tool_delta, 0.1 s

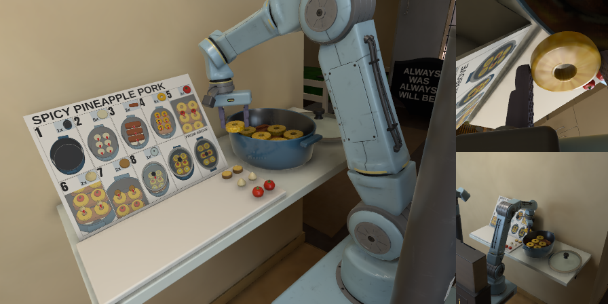R -41 296 750, -1 100 -9, 99 0 -12, 54. Camera 432, -5 46 89, 99 11 0

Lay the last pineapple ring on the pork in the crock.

R547520495500500500496
